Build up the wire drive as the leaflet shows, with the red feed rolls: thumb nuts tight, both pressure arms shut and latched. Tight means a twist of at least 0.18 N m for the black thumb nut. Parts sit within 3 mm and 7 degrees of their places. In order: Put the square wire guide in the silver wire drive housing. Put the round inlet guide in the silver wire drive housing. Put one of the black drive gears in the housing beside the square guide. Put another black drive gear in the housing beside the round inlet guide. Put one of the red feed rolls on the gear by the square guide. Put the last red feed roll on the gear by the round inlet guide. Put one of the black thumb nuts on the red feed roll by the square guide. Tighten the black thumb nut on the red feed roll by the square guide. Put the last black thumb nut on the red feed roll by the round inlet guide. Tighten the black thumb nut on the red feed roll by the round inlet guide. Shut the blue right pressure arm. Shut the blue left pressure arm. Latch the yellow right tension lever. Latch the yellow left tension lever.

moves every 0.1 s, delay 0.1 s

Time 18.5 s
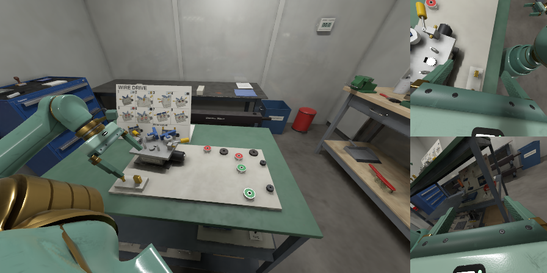C536 R586664233477507597594527521110e565606147 L442591330557582494491500400070e382569272 E540536

L498536497500501500460e504512488
L499523498500501501466e502507493
L500511499e501502498
L500503500
hold
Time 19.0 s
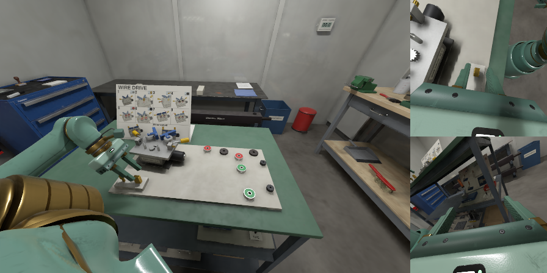C536 R586664233477507597594527521110e565606147 L442599330557582494490500400036e383572269 E540536

hold
hold
L500507500500499499500
L500515500
L500517500
L500514500
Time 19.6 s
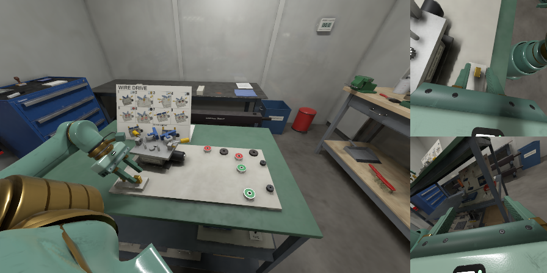C536 R586664233477507597594527521110e565606147 L442604330558582495491500400036e383574267 E540536

L499508500
L499503500
hold
hold
L500500500500500500464
hold
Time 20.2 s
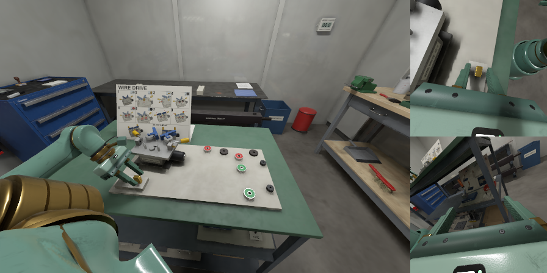C536 R586664233477507597594527521110e565606147 L442606330558582495491500400016e384574267 E540536

hold
hold
L500498500
L500490500
L501481503
